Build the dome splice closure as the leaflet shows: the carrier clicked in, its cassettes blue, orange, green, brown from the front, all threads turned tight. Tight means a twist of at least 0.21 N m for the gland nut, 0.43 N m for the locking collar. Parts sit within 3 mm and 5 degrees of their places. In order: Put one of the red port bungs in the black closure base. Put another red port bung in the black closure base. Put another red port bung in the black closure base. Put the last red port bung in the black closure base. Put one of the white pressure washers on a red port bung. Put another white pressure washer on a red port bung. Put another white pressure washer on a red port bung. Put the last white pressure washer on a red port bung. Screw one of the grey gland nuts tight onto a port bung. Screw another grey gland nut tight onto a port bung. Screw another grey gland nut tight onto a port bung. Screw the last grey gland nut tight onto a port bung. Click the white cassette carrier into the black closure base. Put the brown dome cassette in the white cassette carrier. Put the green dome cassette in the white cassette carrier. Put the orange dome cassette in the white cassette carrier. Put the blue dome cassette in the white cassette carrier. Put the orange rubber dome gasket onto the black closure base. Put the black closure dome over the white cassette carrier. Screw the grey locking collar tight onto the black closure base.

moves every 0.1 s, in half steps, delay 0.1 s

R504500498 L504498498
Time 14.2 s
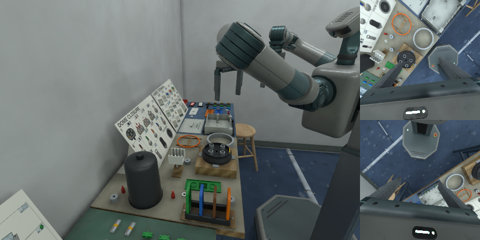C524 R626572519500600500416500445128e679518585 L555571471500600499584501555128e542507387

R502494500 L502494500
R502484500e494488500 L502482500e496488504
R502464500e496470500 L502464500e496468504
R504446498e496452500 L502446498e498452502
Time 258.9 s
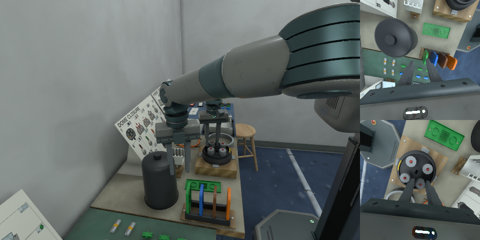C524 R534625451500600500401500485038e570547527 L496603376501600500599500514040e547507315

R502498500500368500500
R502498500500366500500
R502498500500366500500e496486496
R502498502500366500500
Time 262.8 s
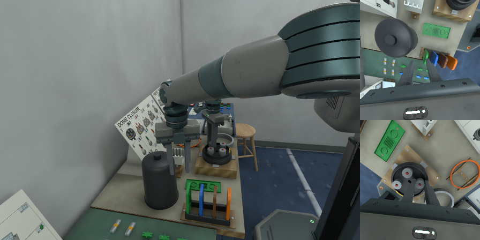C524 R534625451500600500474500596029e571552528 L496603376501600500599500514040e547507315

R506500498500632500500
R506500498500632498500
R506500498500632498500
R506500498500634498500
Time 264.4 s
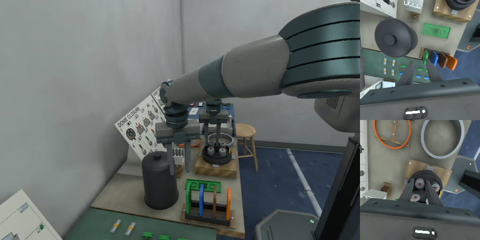C524 R534625451500600500599500490038e573561527 L496603376500600500599500514040e547507315

R502498502498380500500
R502498502500370500500
R502498502500366500500
R502498500500366500500
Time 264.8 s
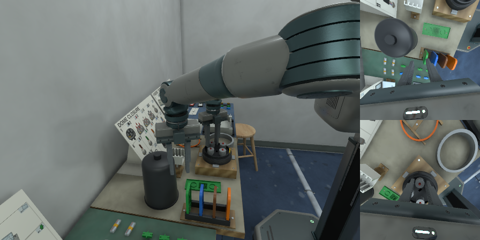C524 R534625451500600500589500546038e573558527 L496603376501600500599500514040e547507315

R502498500500366500500
R502498500500366500500
R504498502500366500500
R504498502500364500500e496476502
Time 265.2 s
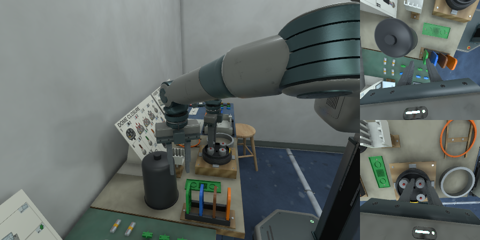C524 R534625451500600500531500595038e572554527 L496603376501600500599500514040e547507315

R502496502498364500500
R502498502498366500500
R502498502498366500500
R502498502500366500500
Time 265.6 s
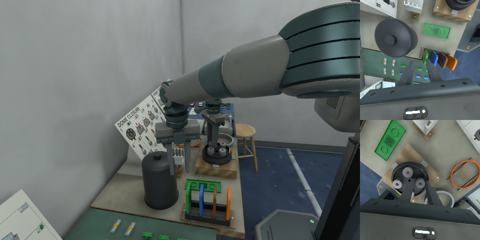C524 R534625451500600500446500584038e571550527 L496603376500600500599500514040e547507315

R502498502500366500500
R502498500500366500500
R504498500500366500500
R504496500500364500500
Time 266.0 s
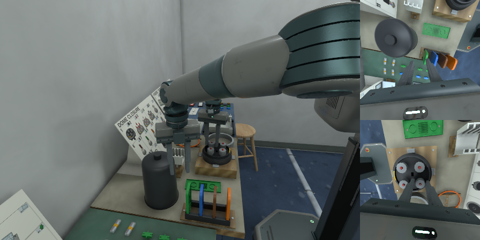C524 R534625451500600500405500532038e571548527 L496603376500600500599500514040e547507315

R502496500500364500500
R502498502500366500500
R502498502500366500500e496482498
R502498502500366500500
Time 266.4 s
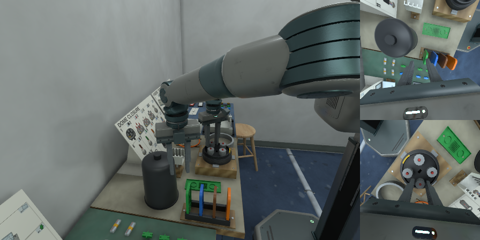C524 R534625451500600501411500455038e570546527 L496603376500600500599500514040e547507315

R502496502500366500500
R504498500500366500500
R502498500500366500500
R502498500500372500500
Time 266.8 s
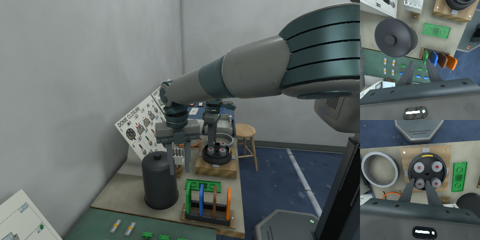C524 R534625451500600500468500405038e570543527 L496603376500600500599500514040e547507315

R502498502500408500500
hold
R502498502500484500500
hold
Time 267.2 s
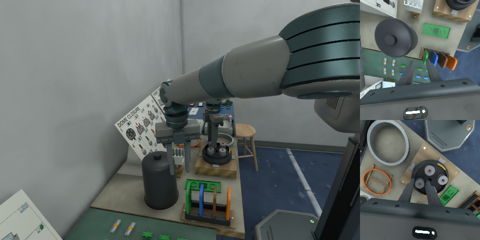C524 R534625451500600500526500403038e570542527 L496603376500600500599500514040e547507315

hold
hold
R504498500500502500481
R504498500500512500500
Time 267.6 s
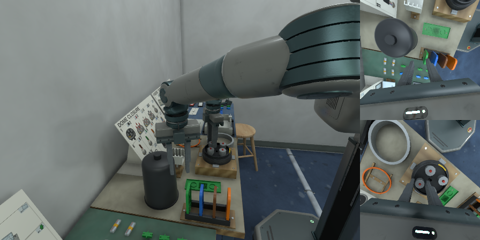C524 R534625451500600500527500404038e570542527 L496603376501600500599500514040e547507315

R504498500500548500500
R504500500500590500500
R504500500500620500500
R504500500500634500500e500510498
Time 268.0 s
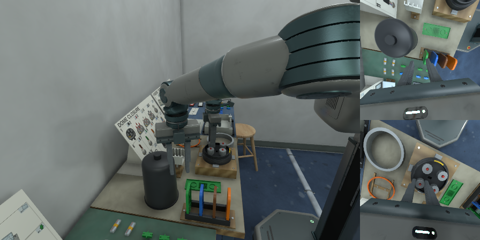C524 R534625451500600500496500400029e570542527 L496603376501600500599500514040e547507315

R504500500500638500500
R504500500500638500500
R504500500500638500500
R504500500500636500500
